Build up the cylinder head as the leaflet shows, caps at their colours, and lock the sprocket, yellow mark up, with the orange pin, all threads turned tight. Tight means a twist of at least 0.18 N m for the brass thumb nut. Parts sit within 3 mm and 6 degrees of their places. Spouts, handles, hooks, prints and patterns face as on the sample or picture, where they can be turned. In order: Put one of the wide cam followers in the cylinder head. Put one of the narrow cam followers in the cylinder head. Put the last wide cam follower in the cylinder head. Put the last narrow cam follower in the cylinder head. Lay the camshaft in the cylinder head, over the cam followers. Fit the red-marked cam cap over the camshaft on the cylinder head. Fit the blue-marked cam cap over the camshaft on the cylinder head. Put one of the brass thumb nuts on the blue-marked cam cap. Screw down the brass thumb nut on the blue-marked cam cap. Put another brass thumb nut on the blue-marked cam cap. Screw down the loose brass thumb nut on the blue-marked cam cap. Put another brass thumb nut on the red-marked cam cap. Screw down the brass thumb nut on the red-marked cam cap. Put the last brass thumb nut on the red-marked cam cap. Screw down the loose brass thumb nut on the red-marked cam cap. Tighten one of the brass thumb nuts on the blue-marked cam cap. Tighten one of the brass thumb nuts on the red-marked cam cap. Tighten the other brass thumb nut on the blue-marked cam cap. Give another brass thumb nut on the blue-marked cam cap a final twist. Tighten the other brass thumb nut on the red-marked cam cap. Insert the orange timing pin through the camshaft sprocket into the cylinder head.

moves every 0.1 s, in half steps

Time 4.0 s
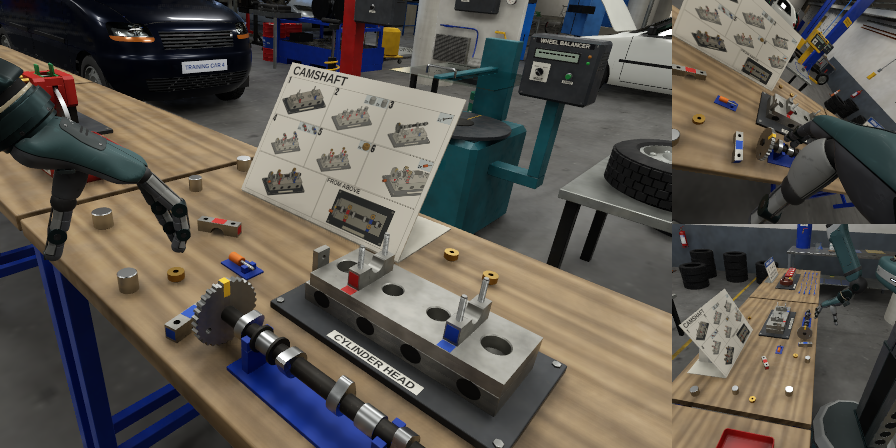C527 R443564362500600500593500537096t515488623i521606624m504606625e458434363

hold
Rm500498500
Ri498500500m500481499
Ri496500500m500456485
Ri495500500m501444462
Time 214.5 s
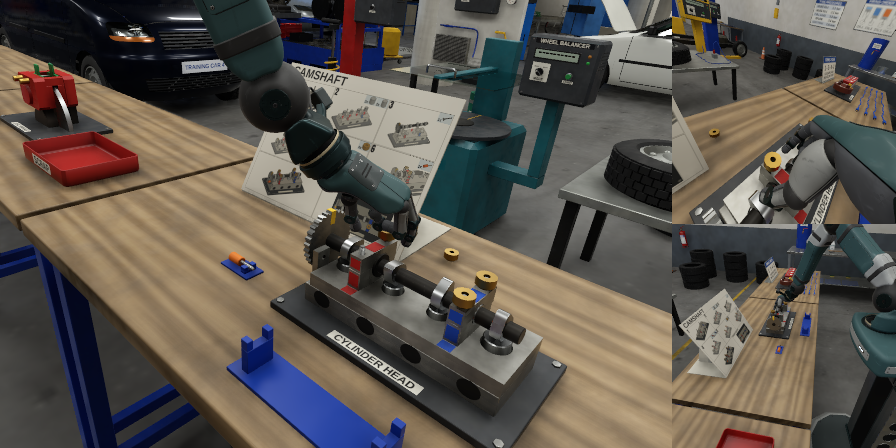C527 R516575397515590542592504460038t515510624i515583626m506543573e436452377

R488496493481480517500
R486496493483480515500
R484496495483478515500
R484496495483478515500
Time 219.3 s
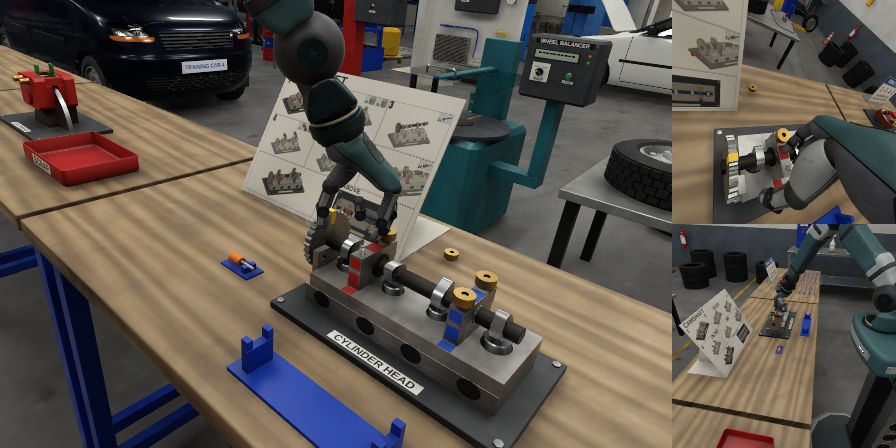C527 R506573396478597507597522502039t515509624i515583625m506543574e433449378

R513502545500490502500i500501500
R529500544500492500500i501504500
R540502537i501508500
R529502520500498500500i500510500
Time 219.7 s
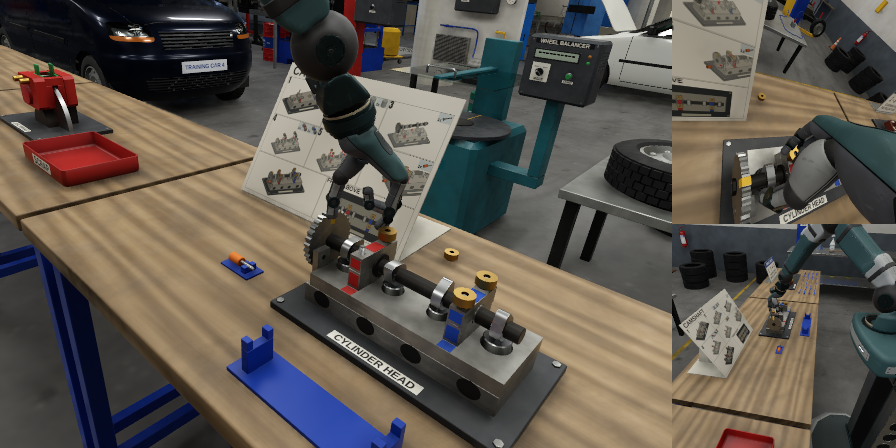C527 R510573404477597505597523507038t515509624i515582625m506543574e435452382

Ri500504500
Ri499500500
R498500502i500498500
hold
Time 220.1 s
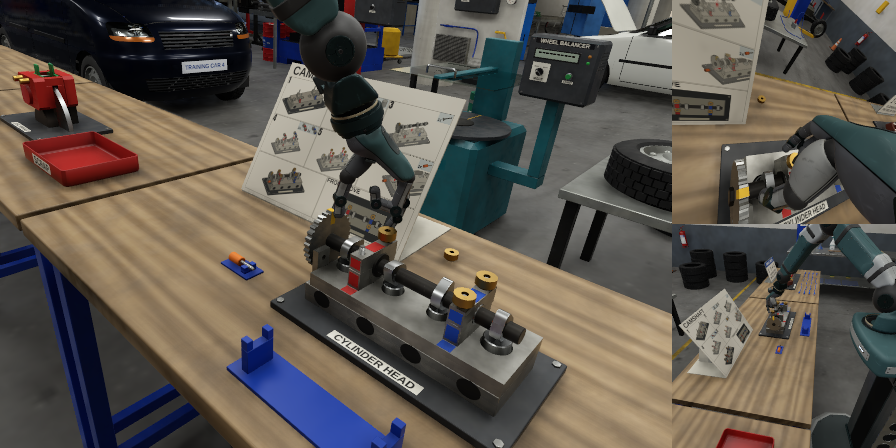C527 R511573405477597505597523508040t515509624i515585625m506543574e435453383

hold
R509500489500502500500
R516500475500506500500
R507500460500508500500
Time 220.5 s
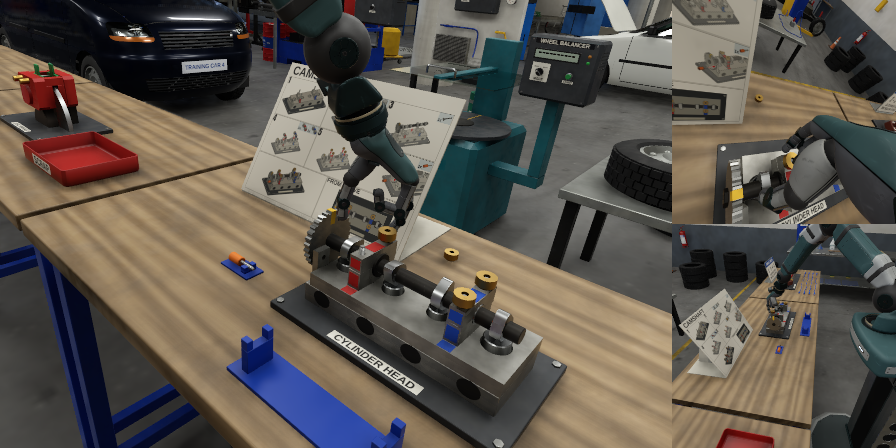C527 R513573403477597506597523506040t515509624i515585625m506543574e436454382

R489498453500508500500
R469500456500508500500i499498500
R458502465i499493500
R460500491i500490500
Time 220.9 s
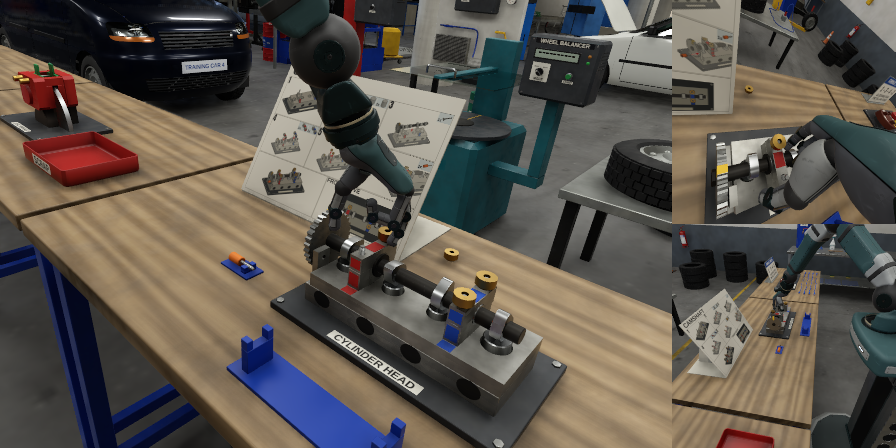C527 R510573395477597507597523501043t515509624i515590625m506543574e434450378

R473500518500496500500i500495500
R493500538500492500500i500500501
R513500545500490502500
R531500542500492502500i501504500
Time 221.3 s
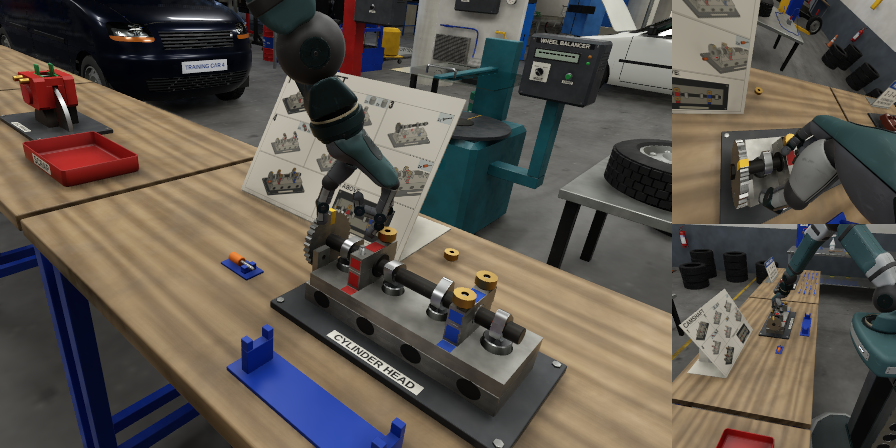C527 R506573400477597506597523505036t515509624i515578626m506543574e433450380

R542502533i501507500
R540502509500500500500i500509499
R527500484500504500500i500504500
R504498464500508498500i499500500
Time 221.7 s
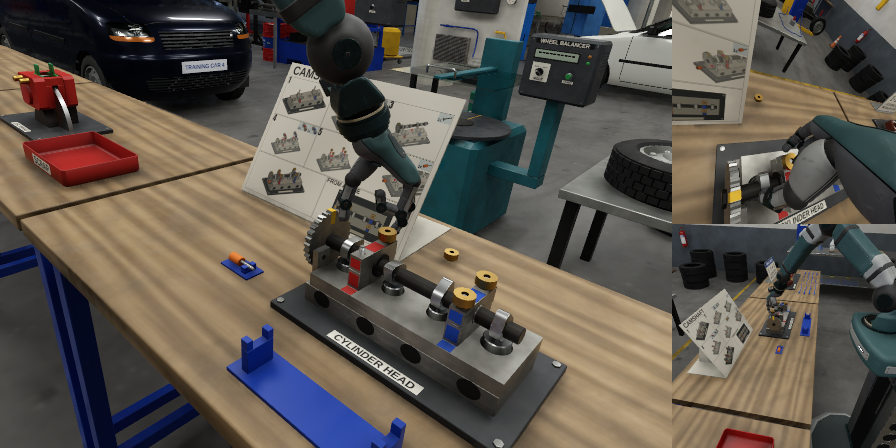C527 R514573403476597506597524506040t515509624i515586625m506543574e436454381

R485498453500508498500
R471500456500506500500i499497500
R458502467500506502500i499492500
R460500491500500500500i501491500
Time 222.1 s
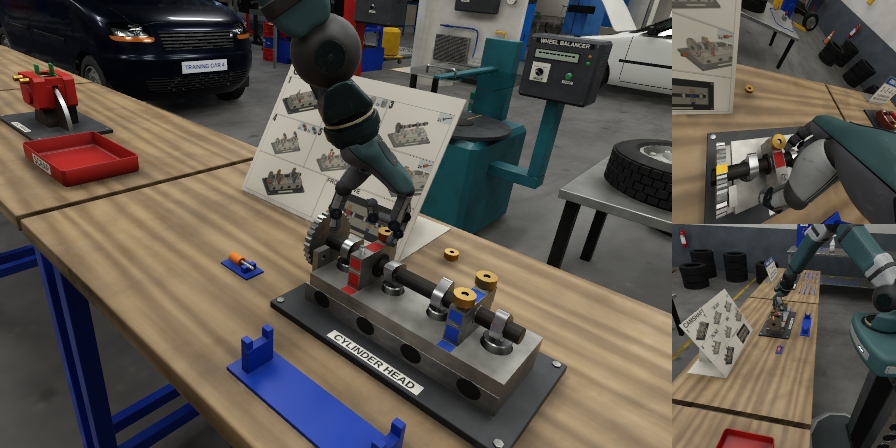C527 R509573395477597507597523501041t515509624i515586625m506543574e434450378

R473500516500496500500i501496500
R495500538500492500500i501500500
R513502547500490502500i500502500
R529500544
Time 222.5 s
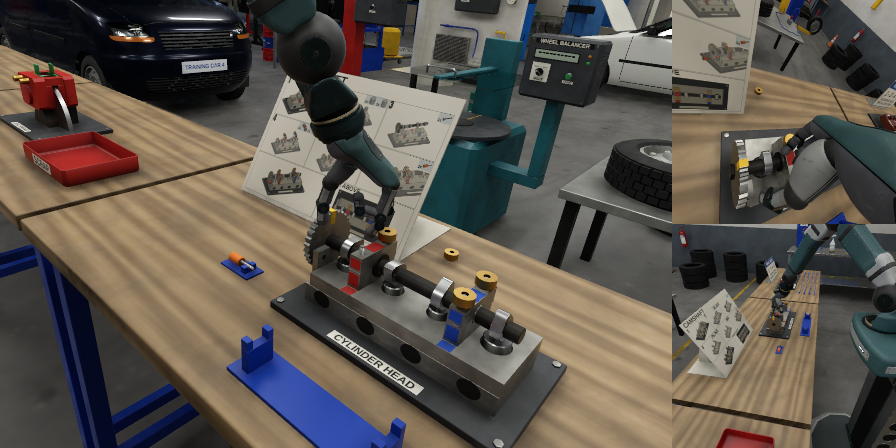C527 R506573399477597506597523505037t515509624i515579625m506543574e433450381

R542502535500496500500i500507500
R540502509500500500500i500508500
R527500482500504500500i500504500
R505498462500508498500i500500501
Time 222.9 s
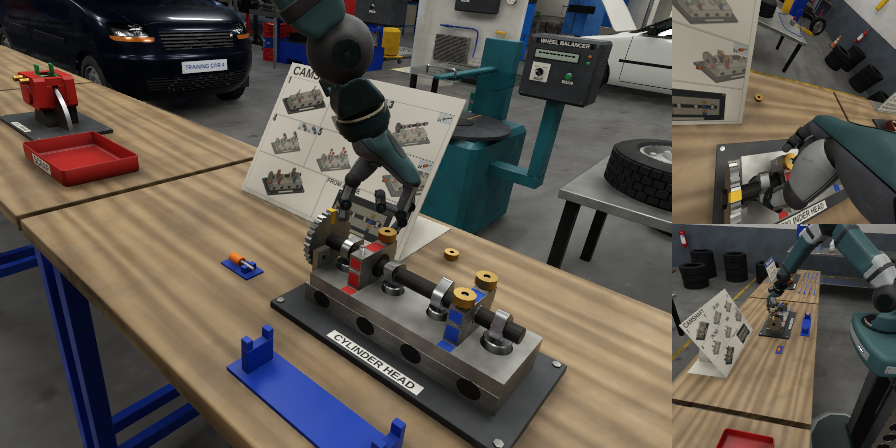C527 R514573403476597506597524506040t515509624i515586625m506543574e436454381

R485500453500508498500i500499500
R469500458500506500500i499497500
R458502467500504502500i499493500
R460500491i500490500
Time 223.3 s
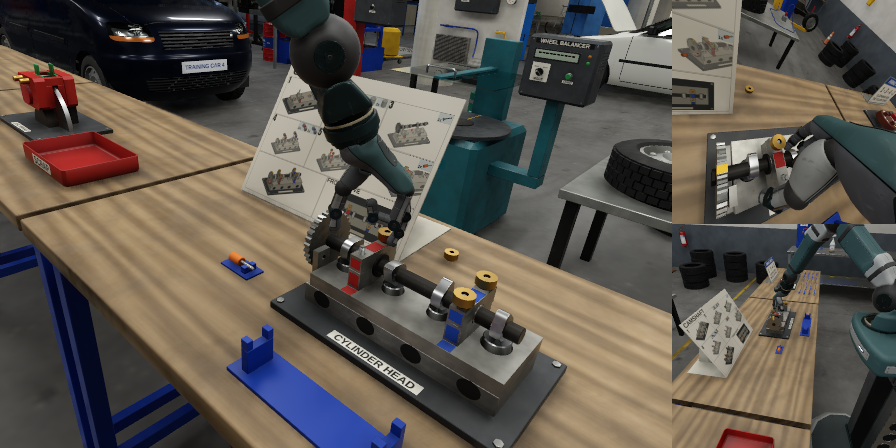C527 R510573395477597507597523502042t515509624i515590625m506543574e434450378

R473500518500496500500i500496500
R495500538500492500500i500499500
R513500545500492500500i500502500
R529500544500492500500
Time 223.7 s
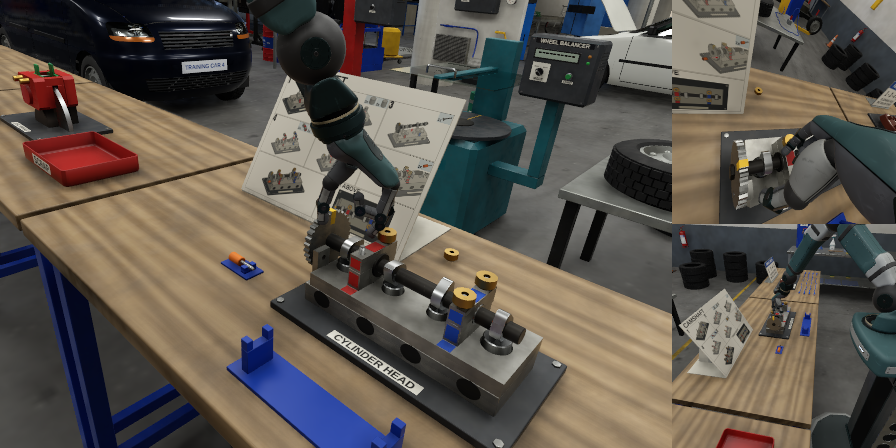C527 R506573399477597506597523505037t515509624i514579625m506543574e433450380

R540502535i501507500
R540504509500500502500i500508500
R527500484500504500500
R505498462500508500500i500500501
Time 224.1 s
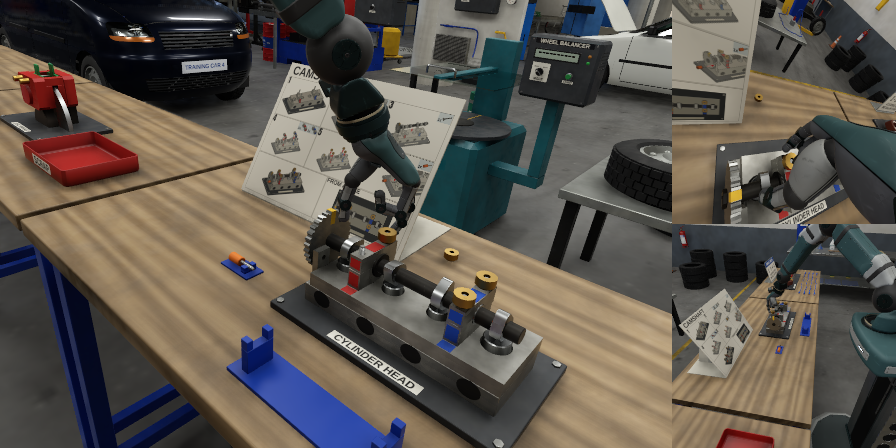C527 R513574404476597505597524507040t515509624i515585625m506543574e436454382

R487498453500508500500i500499500
R471500458500508500500i499496500
R460502463i499492500
R467500480i500490500
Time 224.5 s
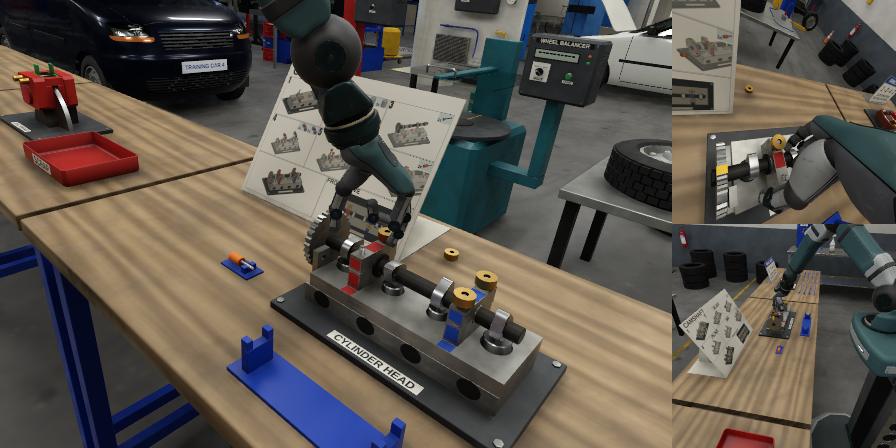C527 R509573394477597507597523501041t515509624i515586625m506543574e434450378

Ri500496500
Ri501500500
Ri500502500
R498500500
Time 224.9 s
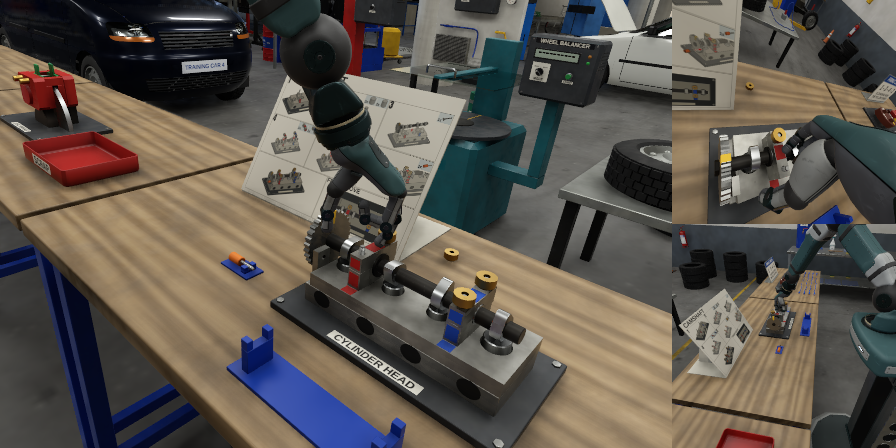C527 R507573394477597507597523501039t515509624i515583625m506543574e434450377

R489500511500498500500
R484500523500496500500
R495500538500492500500
R511500547500492500500
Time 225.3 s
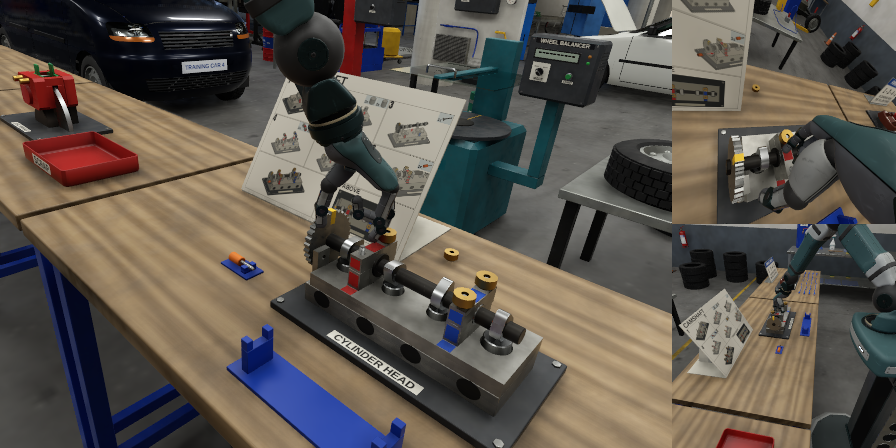C527 R505573398477597506597523504038t515509624i514582625m506543574e433449379

R529502544500492500500
R541502539500492500500t500506500i501495501
R535504520496488496500t500512500
R520504503492480493500t500512500i500495500
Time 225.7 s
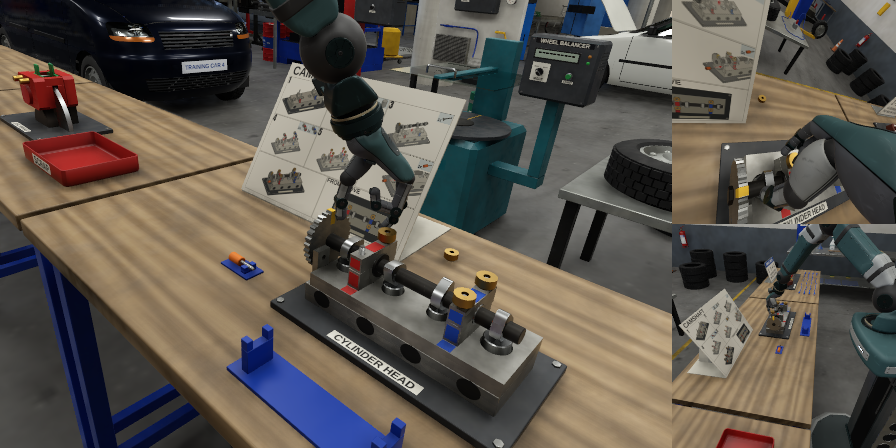C527 R512574405477597504597522510031t515514624i515577626m506543574e436453383

R508502499491476491500t500504500i500495500
R508502499491476489500t500503500
R510504499491476489500t500501500i500497500
R510502497491476489500t501511498i501488497m500500498
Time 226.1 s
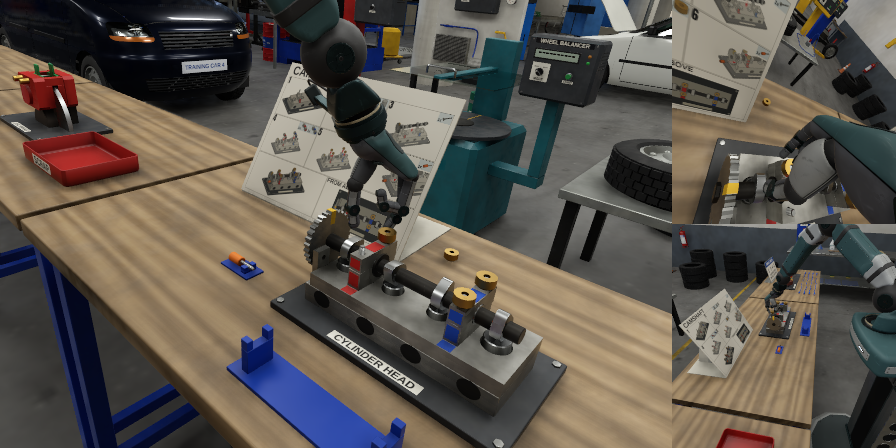C527 R514574404485599493595517526022t515520624i515572626m506543574e436454383

R508502497489476487500t500502500i500496499m500500501
R508502497489476487500t501508498i501490498m500500498
R506502496489476485500t499496501i499506501m500500501
R506502496489478485500
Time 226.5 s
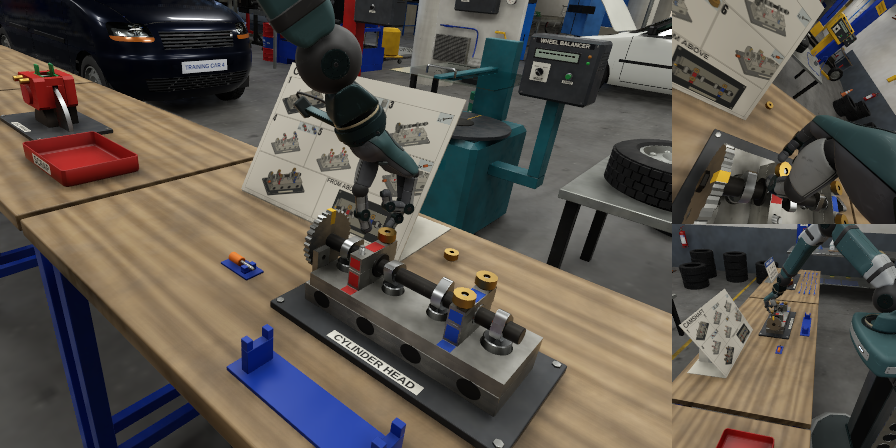C527 R517575403496599483590511542012t516527623i516565624m506543573e436454383

R504502496489478485500
R500504496489478485500
R500502494487478483500
R500502494487478481500
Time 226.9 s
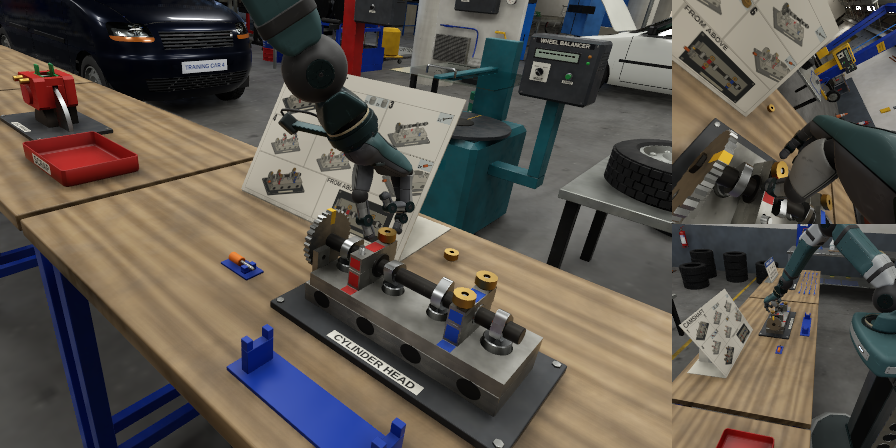C527 R518575402509597476584506554020t515522624i515571625m506543574e436454383

R500502494487480481500
R498504494487482481500
R498502496493488487500
hold
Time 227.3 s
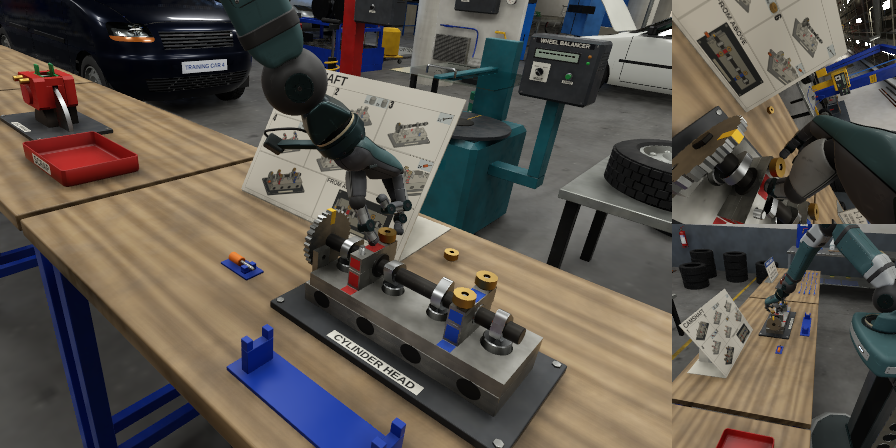C527 R518576400525592470576500565020t515522624i515572625m506543574e436454383

hold
Rt500506500i500496500
hold
hold
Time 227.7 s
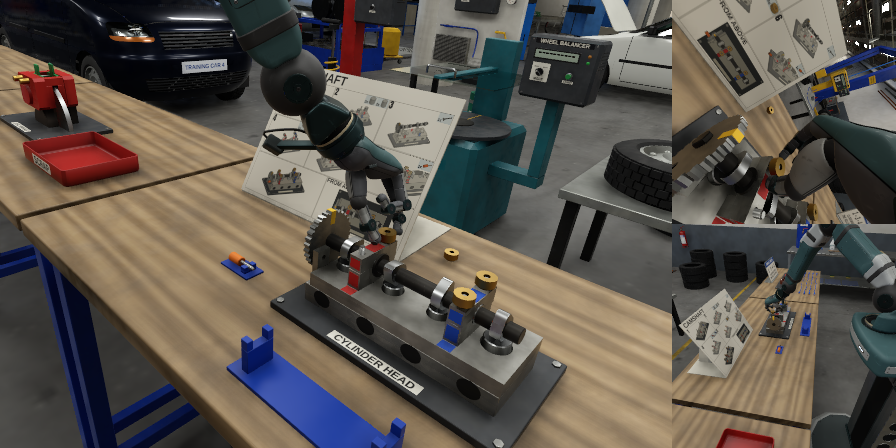C527 R518576400526592470576500565014t515527624i515569625m506543574e436454383

Rt500505500i500496500
Rt500504500i500496500
Rt500504500
Rt501505499i501495499
Rt502516494i503484495m500500498
Rt503527489i505474490m500500497
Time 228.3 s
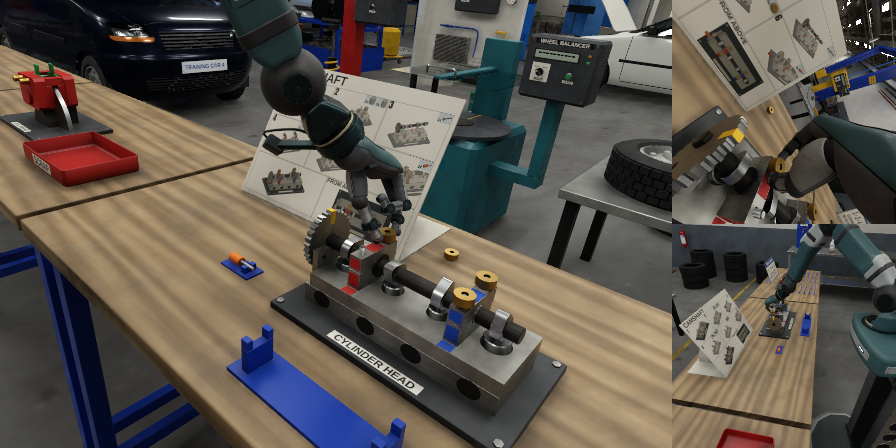C527 R518576400526592470576500565009t516531624i516566625m506543573e436454383

Rt503529488i505472488m500500497
R500500500500502502500i503471488m500500497
R502500500508512507500m500500497
R504498498517522513500t502525490i505475490m500500497
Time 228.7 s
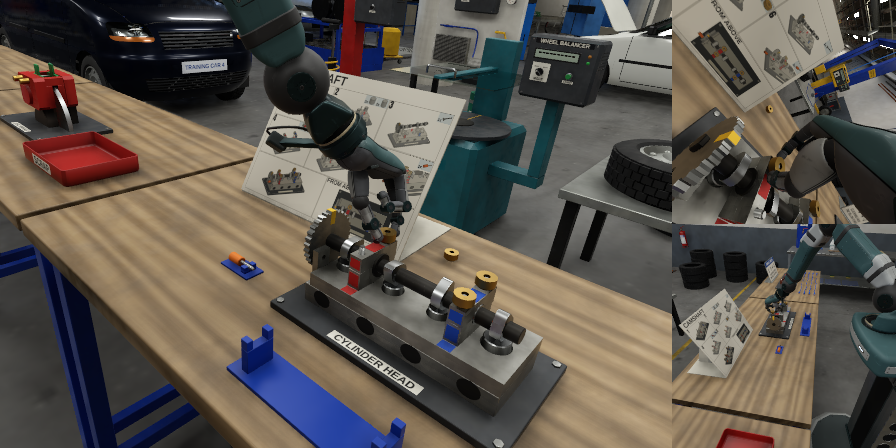C527 R518576400523593471578500563008t516532624i518565625m506543569e436454383

R504498498521528515500t502528488i502472488m500500497
R504500498521530513500t502525490i499475490m500500497
R504500496521530511500t503518494i498483494m500500497
R502498496521530509500t504514496i500488497m500500497
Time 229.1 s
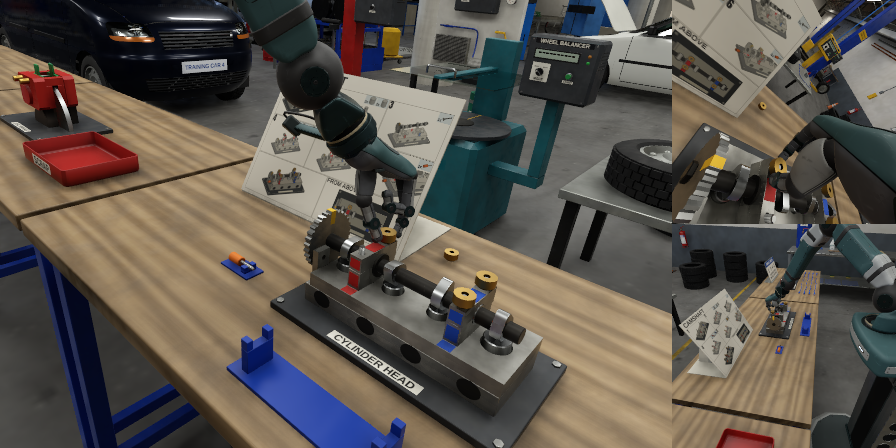C527 R518576400509598483590500544007t513531624i515564624m506543566e436454382

R502498494521532509500t506516495i502487496
R502498494522532507500t507519494i503483495m500501498
R502498494522532505500t508522492i503480493
R502500494522532505500t508525491i503478492
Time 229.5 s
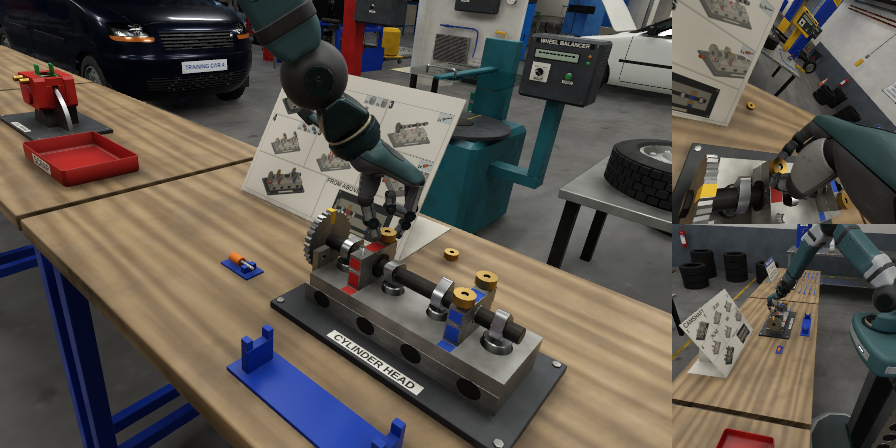C527 R519576400500600500598500519008t511531624i517564625m506544563e437454381

R501500492522532503500t509527489i503475490m500501499
R501500492522532501500t511529488i503474489
R499500492524534502500
R499500492524534500500t514529488
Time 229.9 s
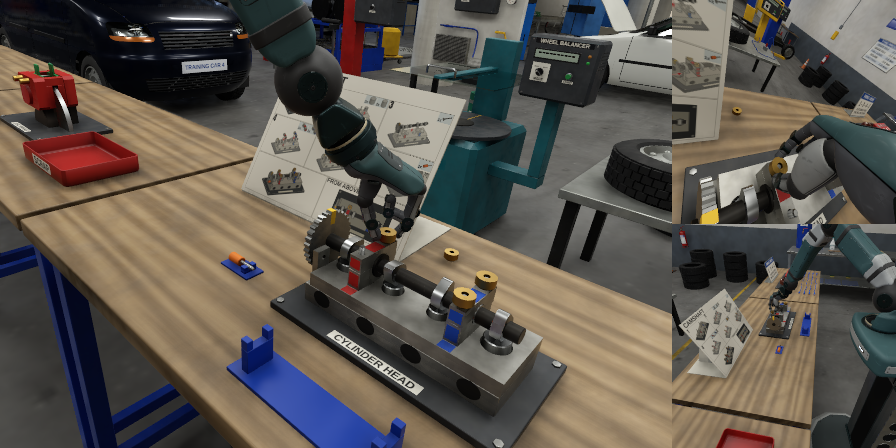C527 R519576400501599517600500495006t509533623i521563625m506545562e437454380

R499500492524532498500
R498500494524530496500t515527489i499474488
R498500494524530496500
R499502492526530494500t518527489
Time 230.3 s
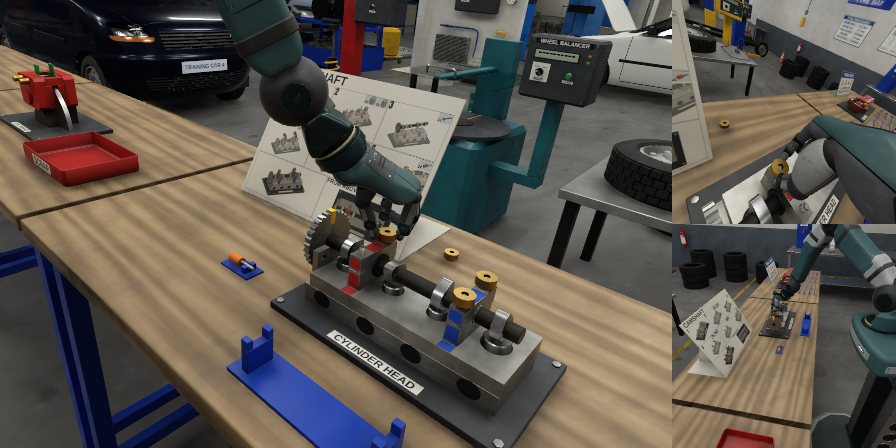C527 R519575400508595531597500476007t508533623i515564625m506545562e437454379

R495504490527530492500t519528488i505475490
R495502490527528490500
R496502494527526488500
R498502498527524488500t509528488i500472488
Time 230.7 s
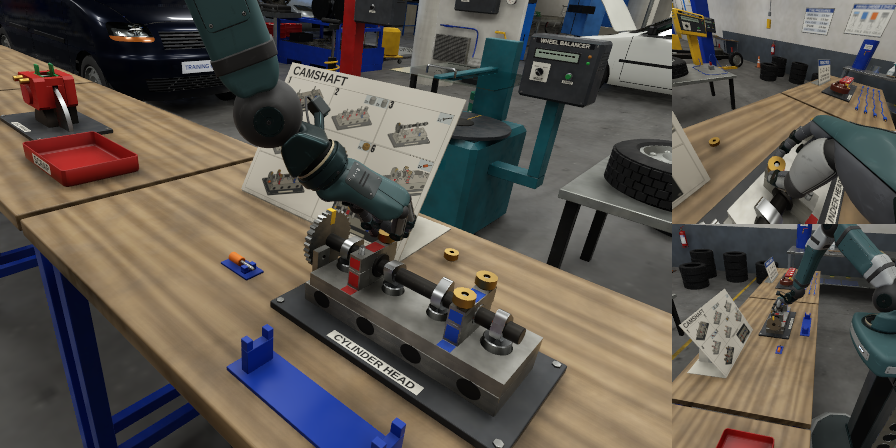C527 R518576399524584548589500455007t516532624i522564625m506545562e438455378

R500500500517514491500t509528488i498472487
R502498500
hold
Rt512528488
Rt509521492i499476490
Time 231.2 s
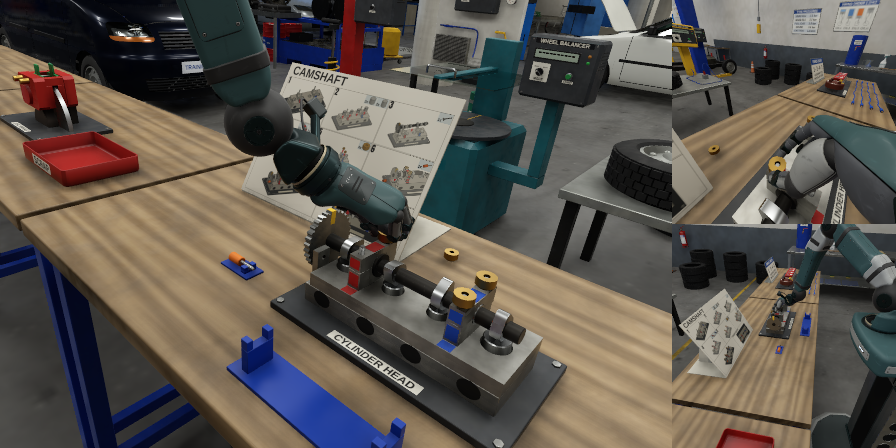C527 R518576399528581551587500451007t515532623i520565625m506545562e439456378

Rt503507498i499492498
Rt500499500i501501500
Rt500497500i502503500
Rt501496500i501504500
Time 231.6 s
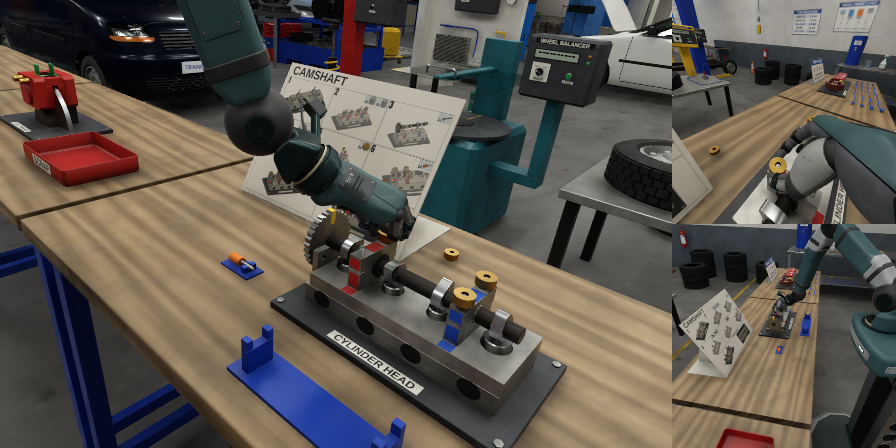C527 R518576399528581551587500452011t514530624i520567626m506545562e438456378

Ri501503500
Rt501498500i501501500
Rt500496500i499499500m500499502
Ri497500500m500499507
R500500500496496504500t500495501i496502500m500499508
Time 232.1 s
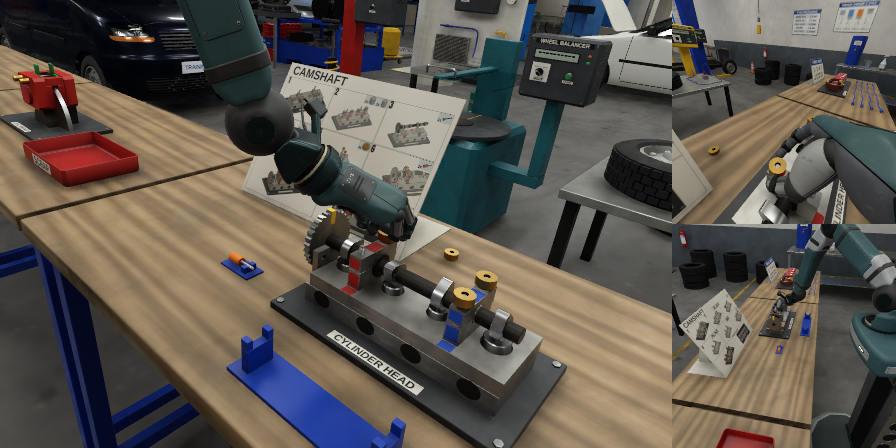C527 R518576399528581551587500451016t515525624i520569626m506544564e438456378

R502498502485488509500i496503500m500499507
R504496502475478510500m500500506
R504496504473474510500
R504498504475474510500
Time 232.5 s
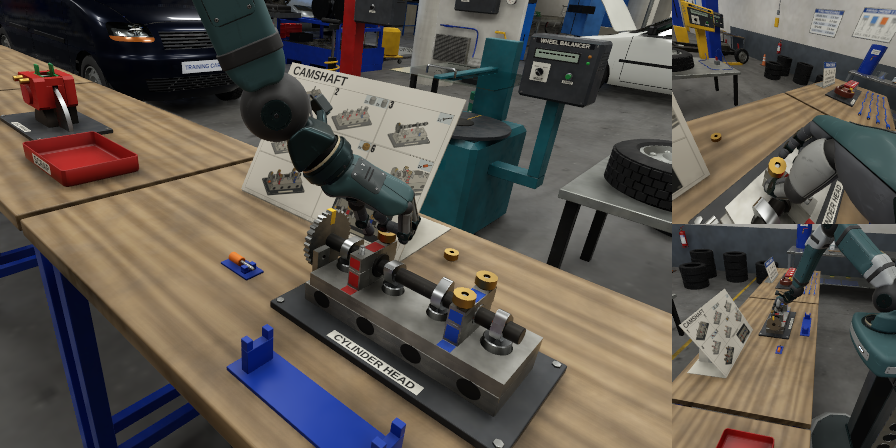C527 R518576399517590541593499463021t515522624i516571626m506543573e437454378

R504498504475474508500
R504498504476472506500
R502498504476472506500
R502498504478472505500
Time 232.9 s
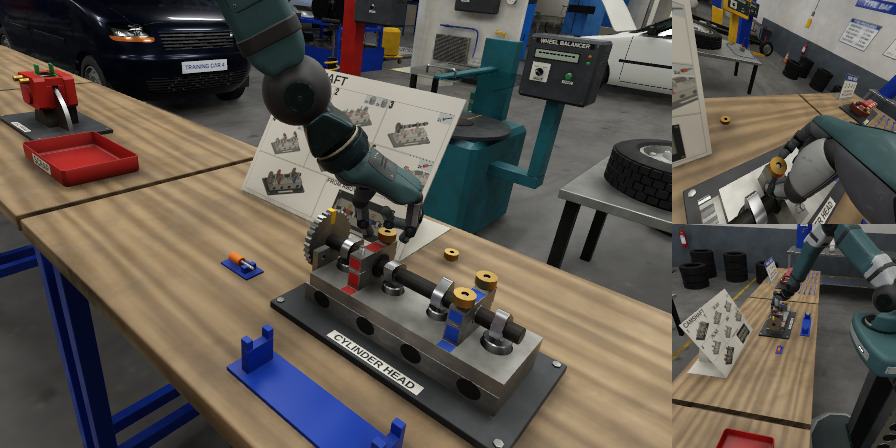C527 R519576399505596526599500483021t515522625i516571626m506544574e437454379

R502498504478472503500
R502498504478470501500m500500501
R500500504478470501500
R500500504478470499500
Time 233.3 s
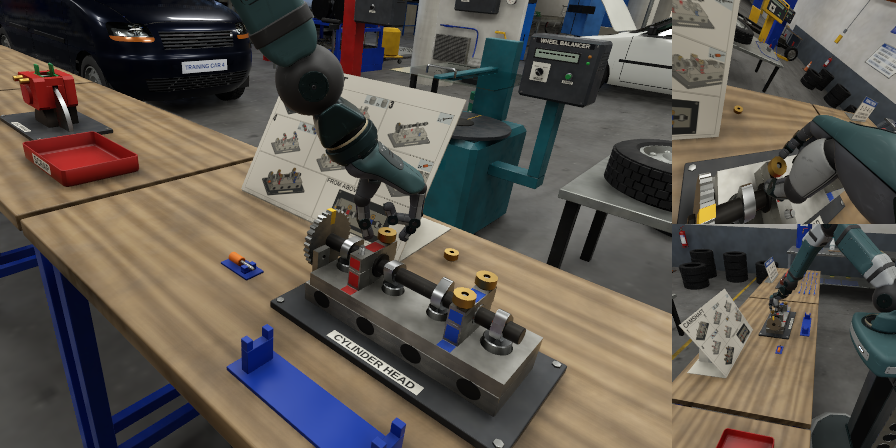C527 R519576399500599512600500502021t515522625i516571626m506544574e437454380

R500500504478470499500
R500500506480470497500
R500500506480470495500
R500500504484476495500
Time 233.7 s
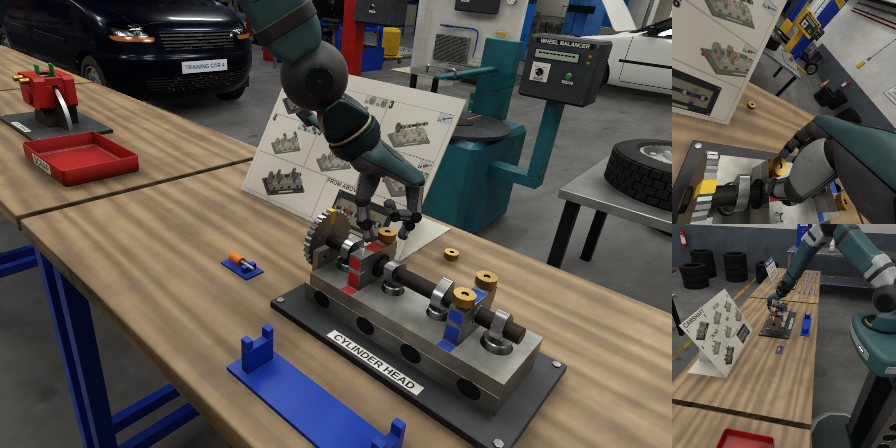C527 R519576400501600496597500524021t515522625i516571626m506544574e437454381

hold
hold
hold
Rt500506500i499495500
hold
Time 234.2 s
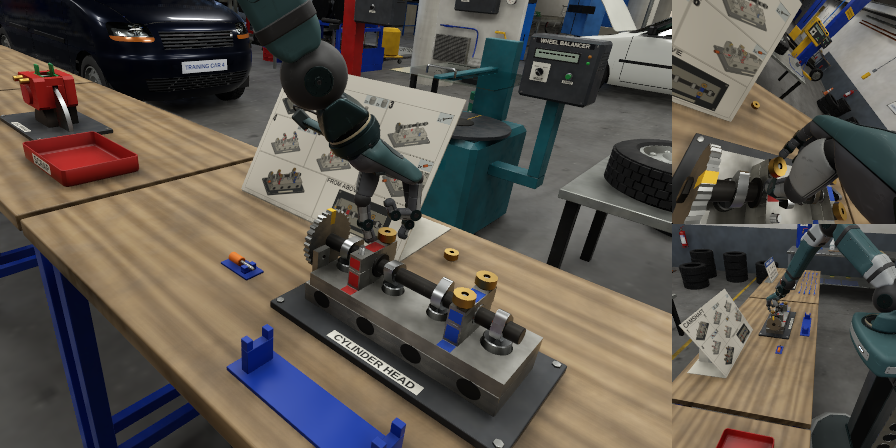C527 R519576400503600491595500532020t515523625i516571626m506544574e437454381

Ri499494500
Rt500505500i500494500
Rt500505500i500496500
Ri500499500
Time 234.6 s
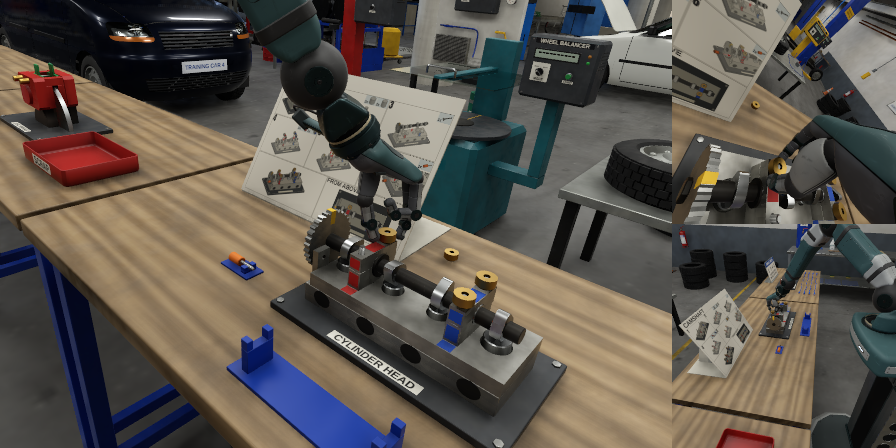C527 R519576400503600491595500531012t515528625i515566626m507544574e437454381

Rt501506498i502491497m500500499
Rt502517494i504479493m500500497
Rt503527489i505469487
Rt503529488i505469486m500500497
R498498500504506502500t504529488i504469486m500500497
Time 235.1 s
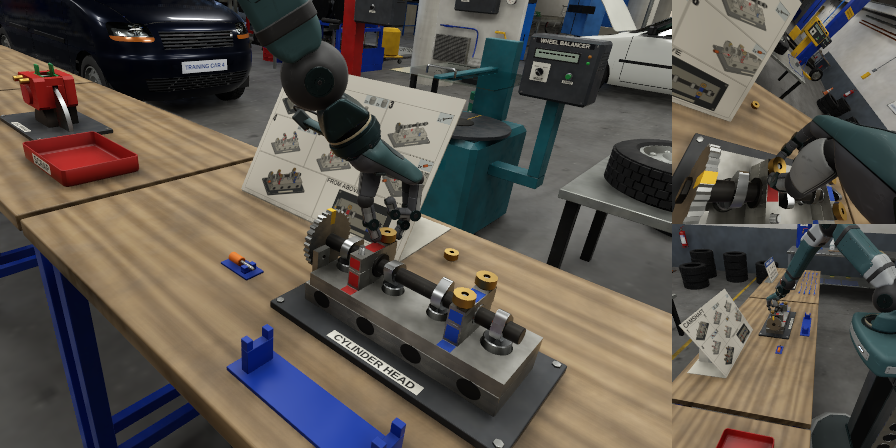C527 R519576400503600491595500531008t515531624i518564626m507544572e437454381

R498498498512518505500m500500497
R500498496520528505500m500500497
R500498494522530503500t506529488m500500497
R498498494522532503500
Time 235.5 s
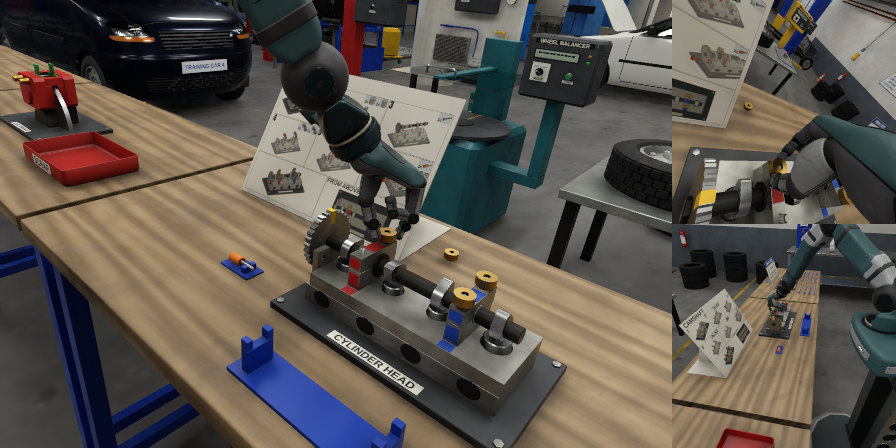C527 R519576400500600503599500515008t511531624i517563625m507544568e437454380

R499498492522532501500t509529488m500500497
R499500492522530501500
R499500490522530499500t513529488m500500497
R497500490524532498500
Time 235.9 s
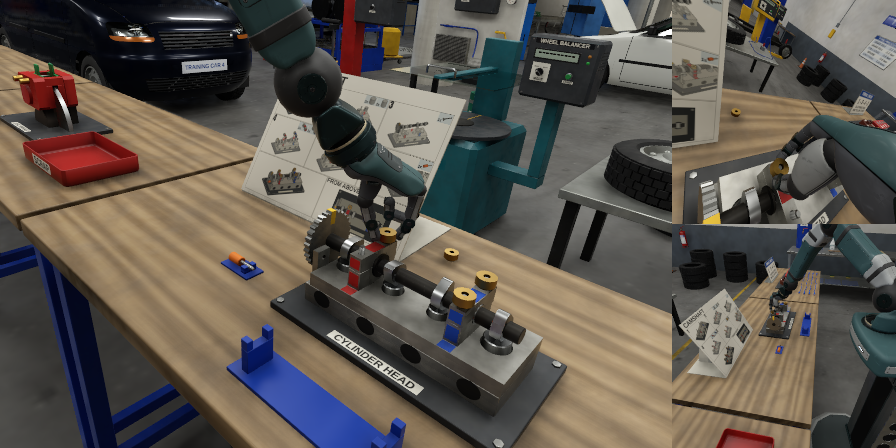C527 R519576400502598518600500493007t508532623i517564625m507544565e437454380

R497500490524532498500t515528488m500501498
R496500494524530496500
R496500498524528494500
R496500498525528492500t514527489
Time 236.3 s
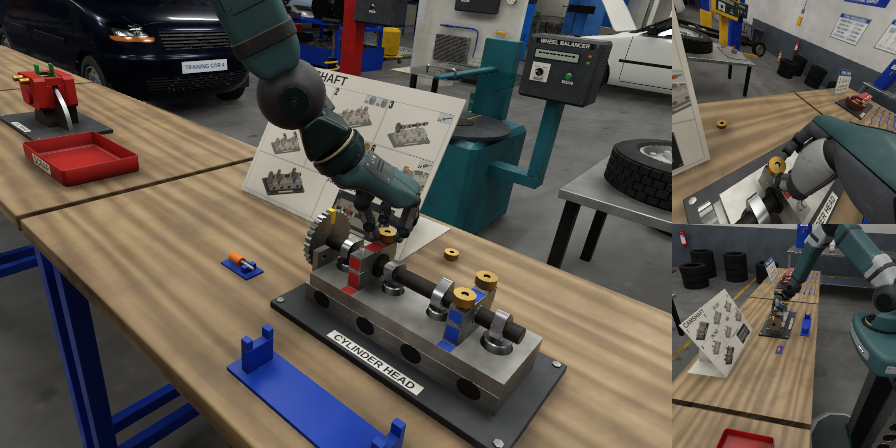C527 R518576399510593534596500472006t509533623i516563625m507545563e437454378

R496502498525526492500t516527489i505471487
R496502498527526490500
R496504498527526488500
R496504498521520489500
